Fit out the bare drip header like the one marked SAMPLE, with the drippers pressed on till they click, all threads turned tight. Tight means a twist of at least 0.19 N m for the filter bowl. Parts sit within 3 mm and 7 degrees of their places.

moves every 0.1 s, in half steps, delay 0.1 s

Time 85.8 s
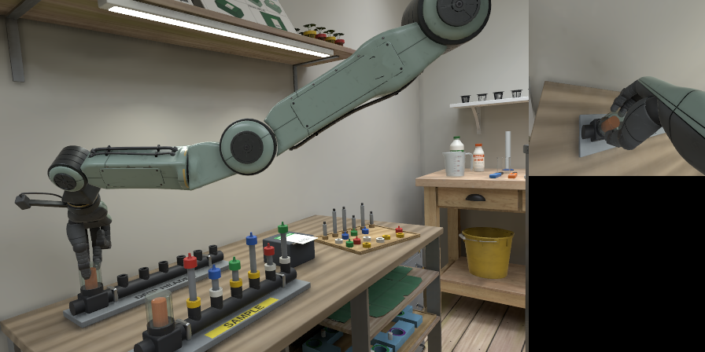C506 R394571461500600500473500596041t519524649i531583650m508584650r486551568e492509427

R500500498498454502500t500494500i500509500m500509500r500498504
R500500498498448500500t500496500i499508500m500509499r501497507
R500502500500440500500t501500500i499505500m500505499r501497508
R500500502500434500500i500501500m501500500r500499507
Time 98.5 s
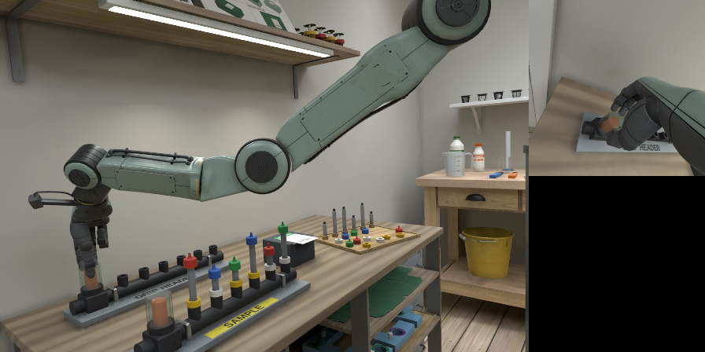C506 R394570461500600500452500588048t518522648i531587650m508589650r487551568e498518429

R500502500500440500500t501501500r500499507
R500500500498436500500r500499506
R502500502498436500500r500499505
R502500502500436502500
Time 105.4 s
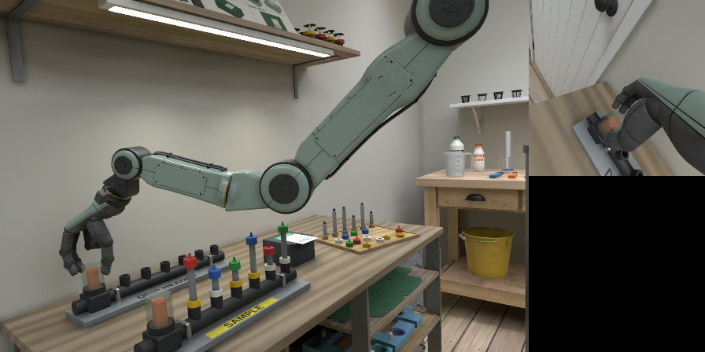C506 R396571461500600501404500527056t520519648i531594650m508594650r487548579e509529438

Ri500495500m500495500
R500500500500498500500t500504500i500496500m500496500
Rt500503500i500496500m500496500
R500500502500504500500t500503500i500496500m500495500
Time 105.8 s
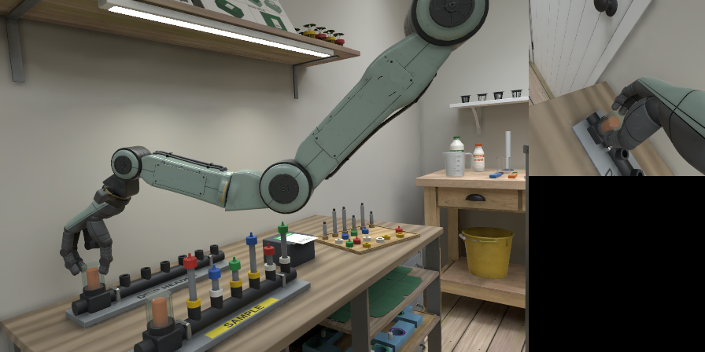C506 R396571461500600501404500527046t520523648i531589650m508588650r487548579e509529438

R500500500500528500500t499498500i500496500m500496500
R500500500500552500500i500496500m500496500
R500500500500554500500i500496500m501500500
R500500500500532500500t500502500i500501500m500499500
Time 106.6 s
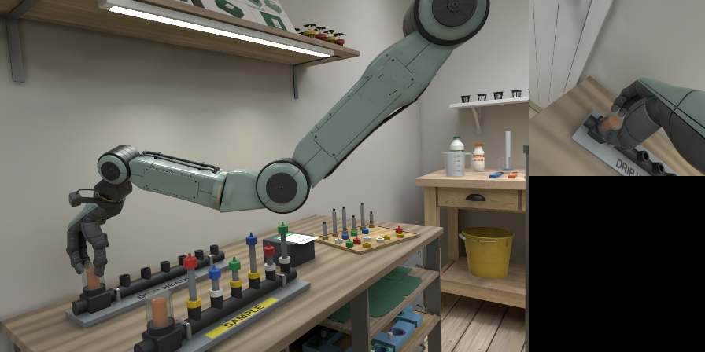C506 R396571461500600500419500558039t520525648i530583650m508584650r487549577e507528433

R500498500500528500500t501518497i499492499m500489497r500500497
R500498502502540500500r500500497
R502498502502526500500t504518496r500501497
Rt507519496r500501497
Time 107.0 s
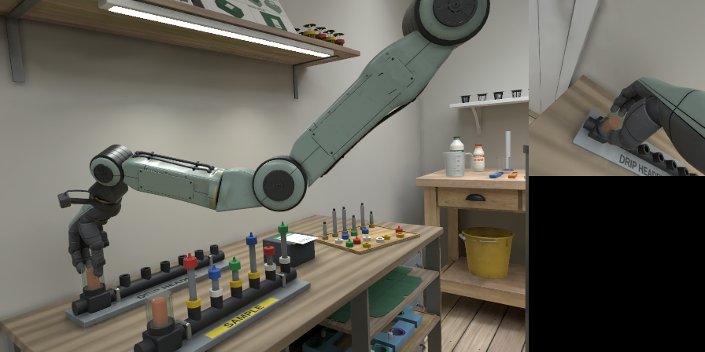C506 R395571461500600500430500571038t515526648i531581650m508584650r487548573e505526431

hold
Rt509518496m499488496r500501497
R502498502500508498500
R502500502500530498500
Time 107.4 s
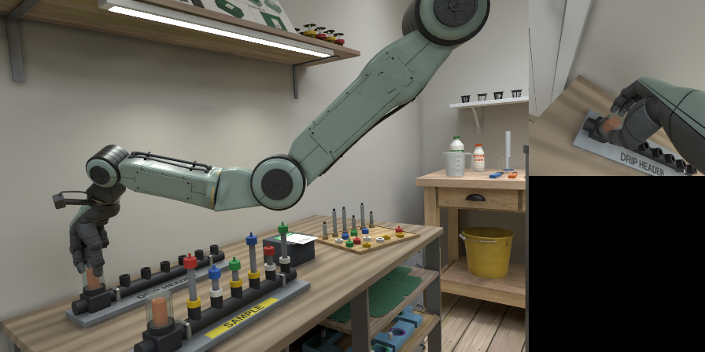C506 R396571461499600501432499573037t515526648i531581650m509584650r487550570e504525431

R502498502500542500500t510518496r500502499
R502498502500528500500
Rt514519497
Rt516519497
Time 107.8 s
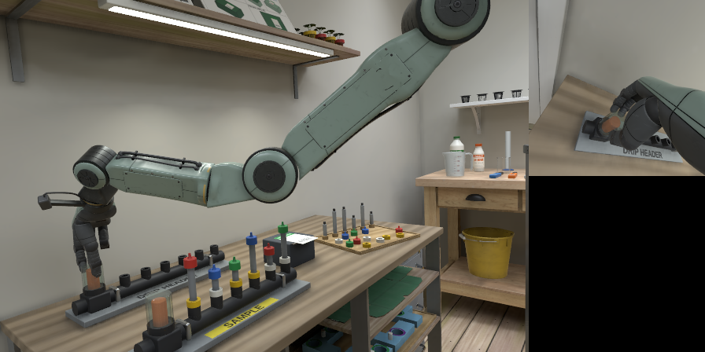C506 R395571461500600500448499585037t511526648i531580650m509584650r487552568e501521429

hold
R502498502500502500500t511512499i498496499m499492498
R502498502500490500500t503503500i500499500m500498500
R502498500500484500500t500500499i500501500m500501500
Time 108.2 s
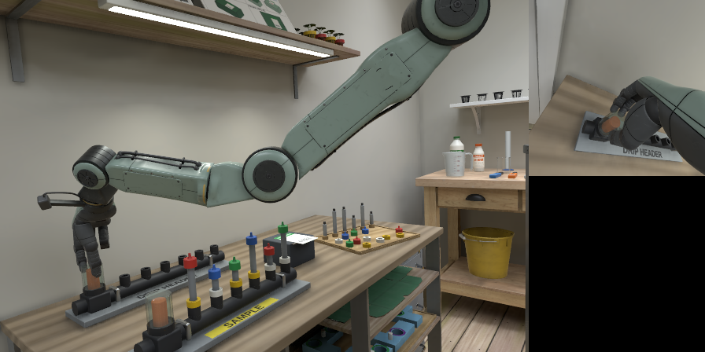C506 R395571461500600501447499585037t512526648i532580650m509584650r487552568e501521429

R502500500500488500500t499500500
R502500500500494498500t499500500i500501500m500501500
Rt499500500m500501500
R500494500498500500500t500497500i500504500m500504500
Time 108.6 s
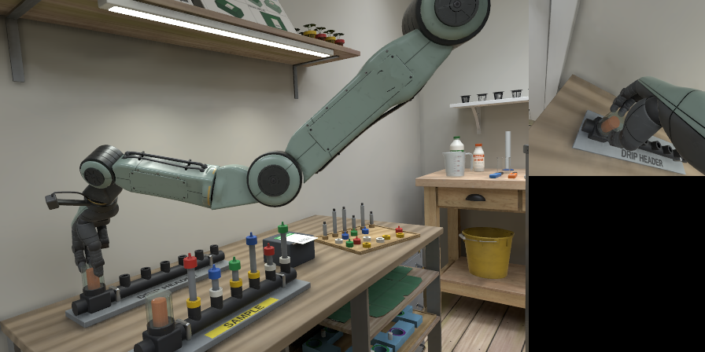C506 R396571461500600501439499580041t512524648i532582650m509585650r487552568e503523430

R500478500t503493500i499510500m500507500r500498504
R500460500t505491501i499514500m500509500r500499506
R500448500500502500500t506495501i499509500r500499506
R500448500500506500500r500499506
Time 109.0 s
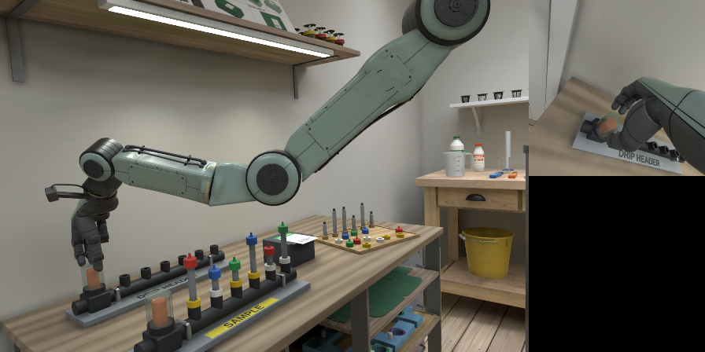C506 R396566461500600500440500580056t514518648i531592650m509592650r487550571e502523430

R500460498500516500500t503500500r500498505
R500476498500522500500r500498504
R500490500
R500498500
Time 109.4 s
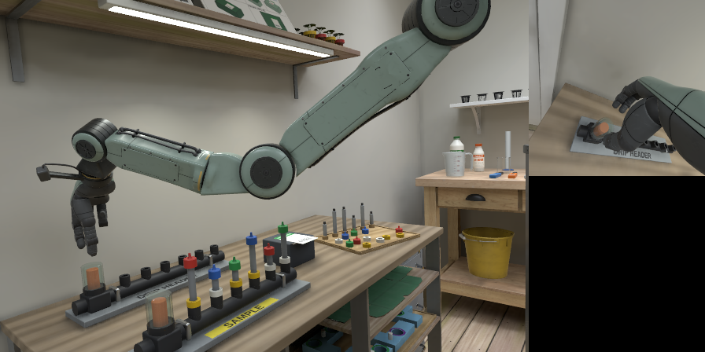C506 R396557461499600500449500586061t519516649i531596650m509595650r487549578e499519429

Rr500500501
hold
hold
Rt500496501i498506502m499493497
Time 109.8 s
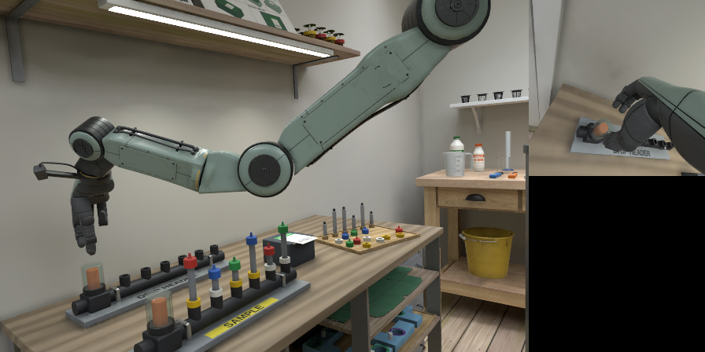C506 R396557461500600500449500586061t519516649i531596650m509595650r487548580e499519429

Rt500486501i495516501m498473482
Rt500477500i493519500m498461460
Rt501477498i493521497m500469453
Ri494513497m501486466
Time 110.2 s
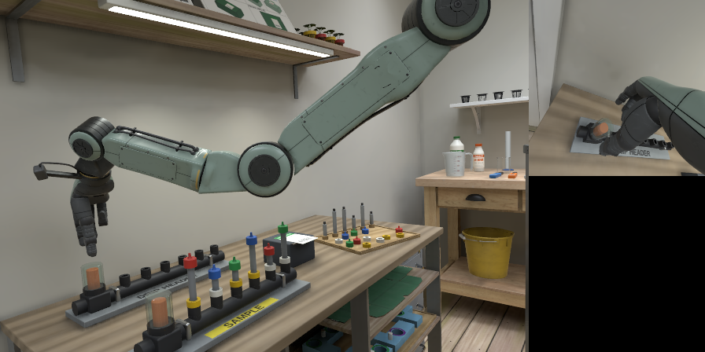C506 R396557461500600500449500586072t519497650i525615651m506559619r487548580e499519429

Rt500494498
Rm501498492
Rm500500494
R504500504t500506501i499493501
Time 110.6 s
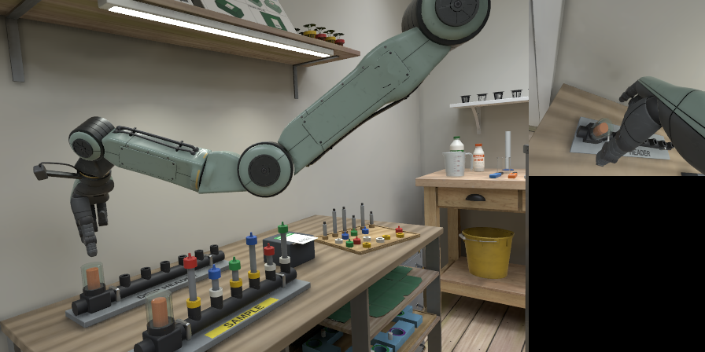C506 R396557461500600500449500586082t519488647i520625648m508552593r487548580e499519429

R522500519500502500500t500510501i499489501m500501498
R544502535t500512501i500488501
R566502552500502500500t500511500i500490500
R581502564t500510500i500490500
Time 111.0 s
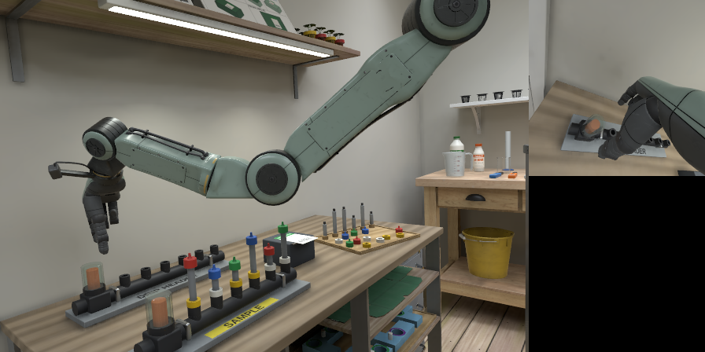C506 R403557466500600500450500587064t520499649i520612650m508553590r487548580e502523431

R585502566500502498500t500510500i500490500
R585502568502504498500t500511500i500490500
R585502568t500511500i500490500
R585504568500502500500t500511500i500489500
